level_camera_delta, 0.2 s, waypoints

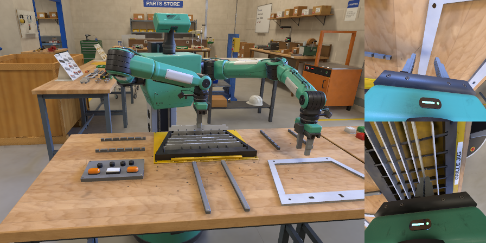R 85 428 1128, -2 100 -1, -11 1 99, 3. L 503 456 937, 0 100 0, 11 0 -99, 50. Base. Camera 509, 0 34 94, 100 -1 0

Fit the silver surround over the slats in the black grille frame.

R504513506500500500497 L499500500500500500500 B500500500
